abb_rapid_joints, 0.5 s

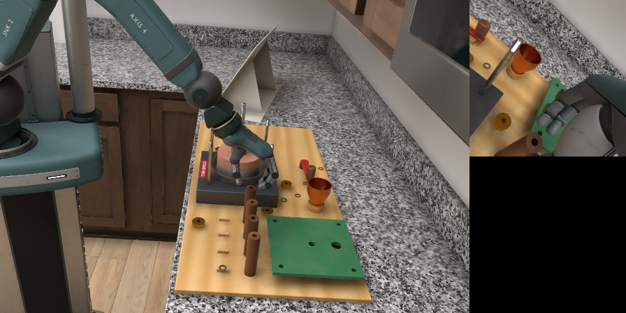R joints -67 22 115 6 0, 259 508 1039, 0 0 -100, 39 92 0, 34, tips 15 22 124, 24 71 125, 6 71 125. Torso joints 700. Base. Camera 1015 179 1556, -82 31 -49, 31 95 8
MoveAbsJ [-67.0,22.4,115.0,5.6,0.1], vmax, fine, tool0;
g_MoveTo 33.8;
Set_thumb [15.4,22.4,123.9];
Set_index [23.8,71.3,125.2];
Set_middle [6.3,71.2,125.0];
Set_torso [699.9];
Set_base [0.0,0.0,0.0];

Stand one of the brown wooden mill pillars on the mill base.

MoveAbsJ [-67.0,25.7,114.8,2.4,0.1], vmax, fine, tool0;
g_MoveTo 34.1;
Set_thumb [15.6,22.4,123.9];
Set_index [23.8,71.3,125.1];
Set_middle [6.3,71.5,124.9];
